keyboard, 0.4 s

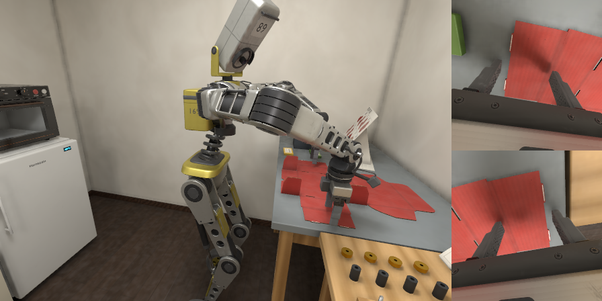R 336 392 572, 1 100 6, -26 6 -96, 80. L 458 391 1032, -2 100 -6, -25 -6 -97, 80. Base. Camera 418, 1 32 95, 100 -2 0

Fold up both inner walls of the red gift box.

R> d3 f10 w13 L> a3 f11 s13
